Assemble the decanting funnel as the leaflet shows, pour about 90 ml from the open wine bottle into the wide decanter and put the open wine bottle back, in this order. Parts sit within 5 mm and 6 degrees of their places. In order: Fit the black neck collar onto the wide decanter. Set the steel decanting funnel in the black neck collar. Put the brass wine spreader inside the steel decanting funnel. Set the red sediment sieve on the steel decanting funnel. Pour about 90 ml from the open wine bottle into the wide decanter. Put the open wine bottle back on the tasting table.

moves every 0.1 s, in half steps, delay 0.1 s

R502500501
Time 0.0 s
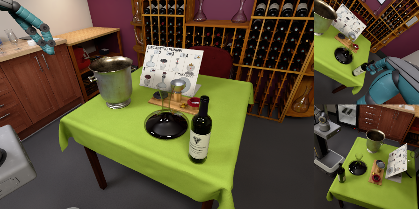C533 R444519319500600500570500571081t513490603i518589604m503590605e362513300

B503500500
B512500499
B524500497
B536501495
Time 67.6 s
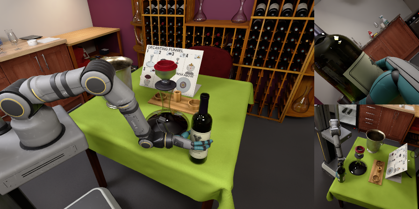C533 R540621377589500547547499411065t510502604i518583606m503576605e455552370

R498432504472500485500t507537495
R496428505466502482500
R493430506461502480500
R490430507459502479500
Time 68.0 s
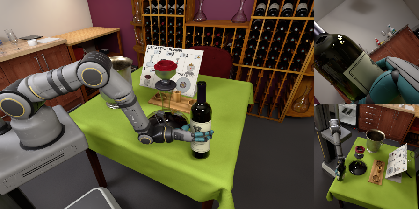C533 R539610377589500546546483413065t511501604i517582606m502576605e454547372

R490432508459500479500
R487432509459500479500t505538495i500482502
R489432510459500479500
R487432509457502478500
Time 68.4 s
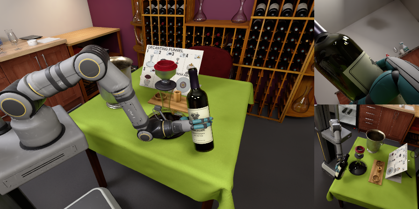C533 R538599379589500546542458420065t512501604i517582606m502576605e452542375

R487434509458502476500
R486434511458502476500
R483436512459500479500
R481436513459500479500
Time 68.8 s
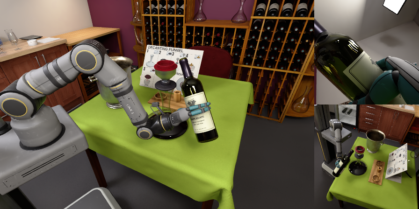C533 R535588380589500545534434433065t513501604i517582606m502575605e450539378

R477438516459500479500
R477440516459502479500
R480442515459502479500
R483442508459502479500t502538495i500483502
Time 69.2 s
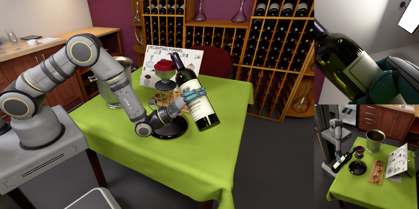C533 R532578383589500545524416451065t514501604i517582606m502575605e447534380

R490444502461500480500
R495448496464500483500
R502456492469500486500
R502462490475500488500t501539495i501484503m501485498
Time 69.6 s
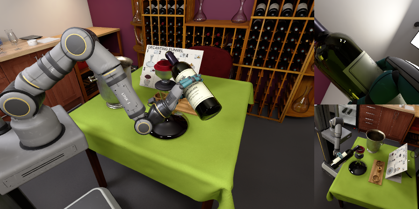C533 R530569384590499544514405471065t514501604i516582606m502575605e444531381

R502472492482500492500
R503480495487500494500
R502488496493500497500
hold
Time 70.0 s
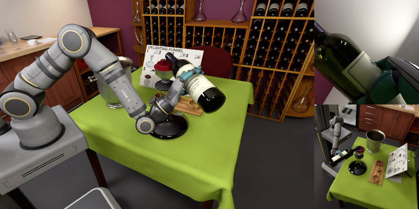C533 R530565382590500544508402483068t514500604i518586605m503575606e443529381

hold
hold
Rt500540495m501487498
hold
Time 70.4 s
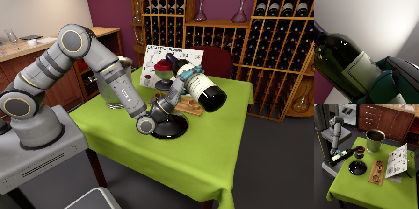C533 R531564382590499545507401484068t514500604i518586605m503574606e444529381

hold
hold
hold
R500492500496500500500
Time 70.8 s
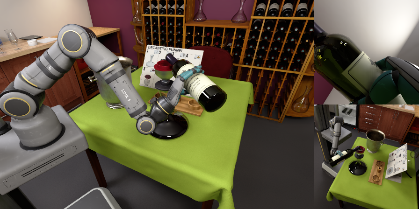C533 R531564382590499545507401484068t512500604i518586605m503575606e444529381

R501484498492498498500
R502472496485498493500t503540495i499481503m501486498
R501462494480498491500
R500456496476498489500
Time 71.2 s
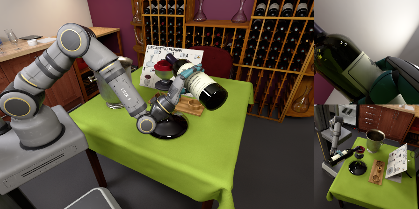C533 R531562382589500545506401488068t512500604i518586605m503575606e443529381

R499454497475498488500
R500462500478500490500
R500470500484500492500
R500480500489500495500t502541494i499472503m500485497
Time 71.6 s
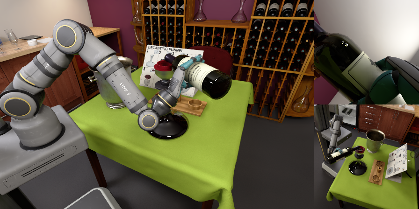C533 R531556381589500546499400502068t513500604i518587605m504574606e441526381

R500484500493500497500
R499486502495500497500
R499486502495500497500
R497486501495500497500
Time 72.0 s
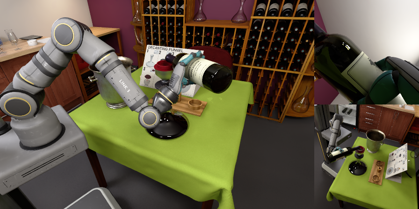C533 R531553381589500546497400507068t513499604i519585605m503574606e441526381

R497486501495500497500
R497486501495500497500
R499488502495500497500
R499488502495500497500
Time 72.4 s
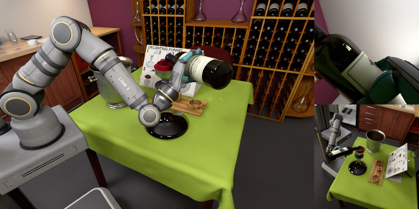C533 R531551381589500546495401510068t513499604i519585605m503574606e440525381

R499488502494500499500
R499486502494500499500
R499486502495500497500
R499486502495500497500
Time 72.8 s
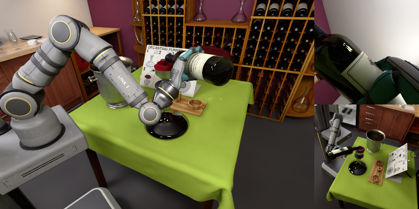C533 R531550382589501546494401514068t513499604i519585605m503574606e439524381

R497488501495500497500
R497488501495500497500
R497488501495500497500
R499486502495500497500
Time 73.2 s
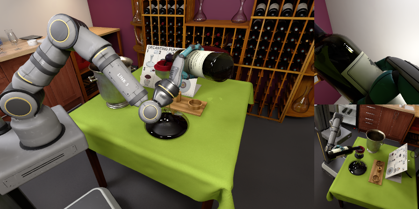C533 R531548382589501546492402517068t513499604i519585605m503574606e439524381

R498486504495500497500
R498488504495500497500
R498488504495500497500
R499490502494500499500
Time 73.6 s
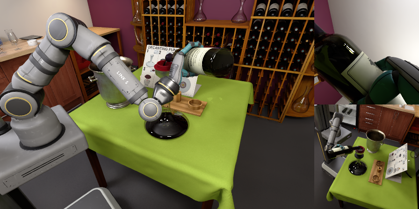C533 R531546382589501546490403520068t513499604i519585605m503574606e438523381

R499490502
R497490501496500498500
hold
hold
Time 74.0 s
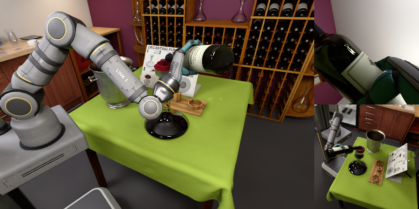C533 R531545383589501546490403523068t513499604i519585605m503574606e437522381

hold
hold
hold
hold
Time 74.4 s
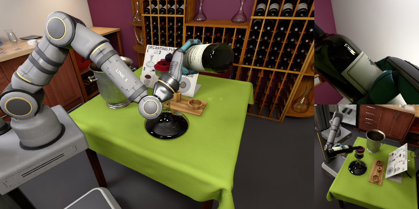C533 R530545383589501546489403523068t513499604i519585606m503574606e437522381

hold
hold
hold
hold
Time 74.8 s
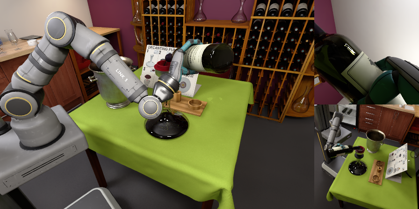C533 R530545383589501546489403523068t513499604i519585606m503574606e437522381

hold
hold
hold
hold
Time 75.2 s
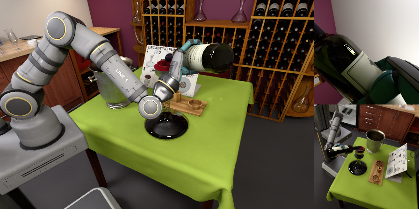C533 R530545383589501546489403523068t513499604i519585606m503574606e437522381

hold
hold
hold
hold
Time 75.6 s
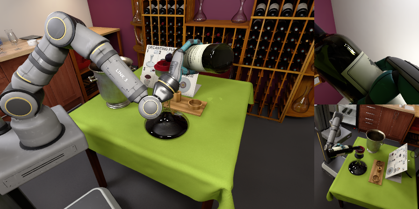C533 R530545383589501546489403523068t513499604i519585606m503574606e437522381

hold
hold
hold
hold
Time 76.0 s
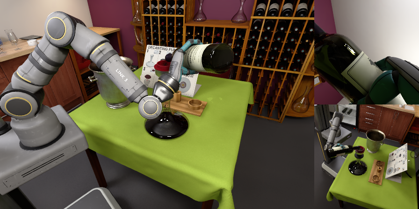C533 R530545383589501546489403523068t513499604i519585606m503574606e437522381

hold
hold
hold
R500502500501500503500
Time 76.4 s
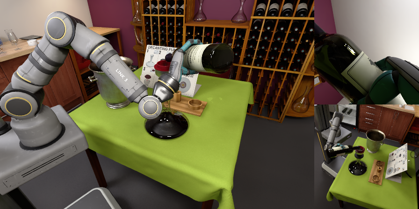C533 R530545383589501546489403523068t513499604i519585606m503574606e437522381

R501506498505500504500
R502518496511500505500
R503526495518500508500
R503540495525500512500
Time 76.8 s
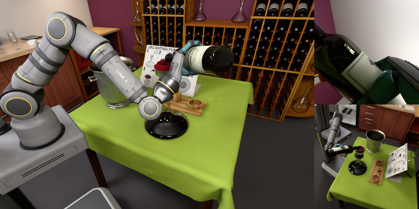C533 R531546382589501546490403521068t513499604i519585606m503574606e438523381

R503550495531500514500
R502556496534500516500
R501560498537500519500
R499558502539500520500
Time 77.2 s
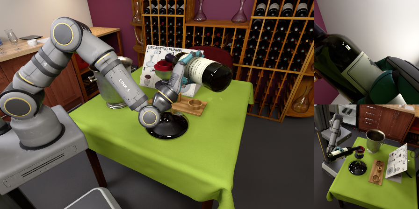C533 R531554381589500546498400505068t513499604i519585606m503574606e441526380

R496558505539500520500
R496556509540500519500
R495556511540500519500
R498556510542500519500
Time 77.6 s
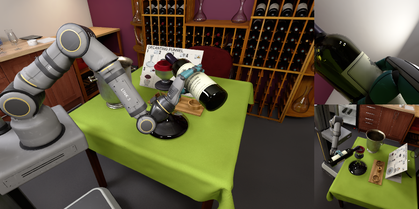C533 R531564382589500546509402482068t513499604i519585606m503574606e444529380

R503554508541500521500
R509554500541500521500
R514554493541500521500
R518554489541500521500
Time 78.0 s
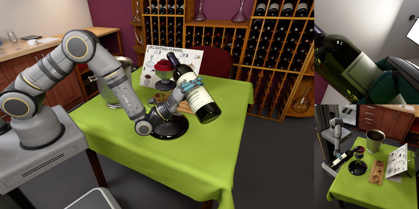C533 R531574383589499546520411459068t512499604i518585606m503574606e446533380

R520554485540498523500
R519552487541498521500
R517552488541498521500
R513550491541500521500
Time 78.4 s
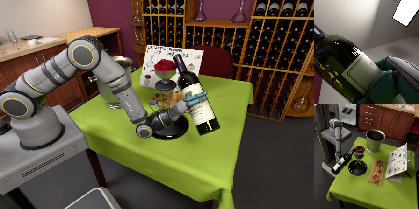C533 R534584381589499546531427439068t512499604i518585606m503574606e449537378

R510550492541498521500
R508548493541498521500
R508548493541498521500
R508548493541500521500
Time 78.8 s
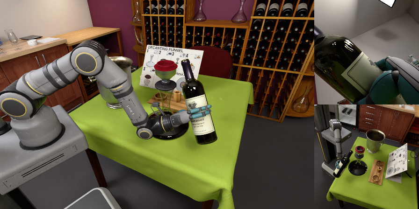C533 R536593379589498546539448424068t511499604i518585606m503574606e451540375

R510548493542500519500
R508550493542498519500t505541494i499475502
R508550493540498519500
R508554493537498519500
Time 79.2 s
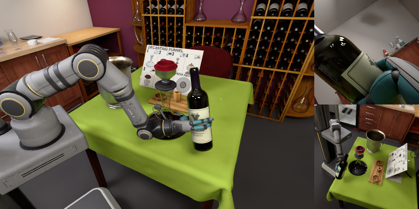C533 R538601378589497546544473414068t511499604i518585606m503574606e452543373

R509558495534498518500
R508562497526498514500
R505564498519500511500
R504558500511500505500
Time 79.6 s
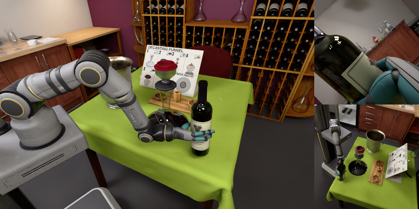C533 R540612377588496547547496412068t511499604i518586605m503574606e454547370

R503552499505500503500
R501538498t506541494i498474502
R500526500
R500512500
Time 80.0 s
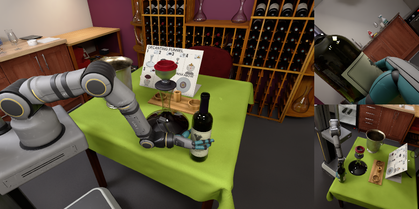C533 R540621377588496547547501412068t511499604i518586605m503574606e456555370

R500508500t504532498i499481503m501489498
Rt500511501i500494502m500496500
Rt499500500i500501500m500501500
Rt498499500i500501500m500501500
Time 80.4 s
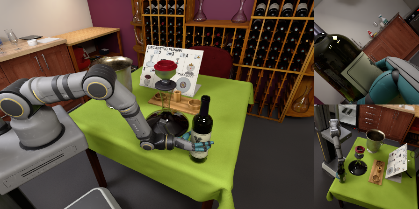C533 R540623377588495547547501412069t513498604i518586605m503574606e456556370

R498502499t499499500i500501500m500502500
Rt499499500i500501500m500502500
Rt499495500i500505498m500507500
Rt499490498i499512493m500515499
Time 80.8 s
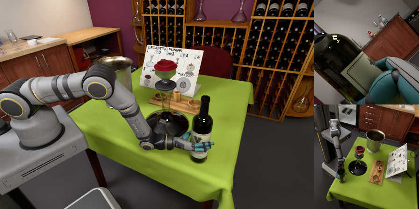C533 R540623377588496547547501412075t513495604i518589604m503577606e456556370

Rt500486494i499516488m501518496
Rt500488494i500511492m501513496
Rt501495497i500504497
Rt502501500i500498502
